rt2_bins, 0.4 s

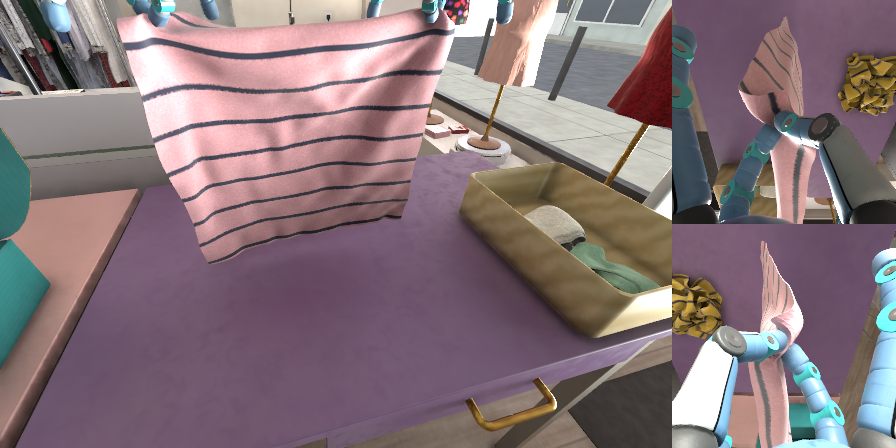R 536 -241 1182, -1 0 -100, -72 70 1, 0, tips 0 -6 120, 75 0 122, 0 6 120, -75 0 122. L 537 62 1185, 1 0 -100, 70 71 1, 0, tips 0 0 122, 75 0 122, 0 -12 121, -75 0 122. Base. Head -15 38. Camera 160 -22 1197, 76 -20 -62, -26 -97 0

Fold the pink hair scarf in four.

0 129 128 128 128 128 128 255 128 128 128 128 128 128 128 128 128 128 128 128 129 128 128 128 128 128 255 128 128 128 128 128 128 128 128 128 128 128 128 94 128 128 128 128
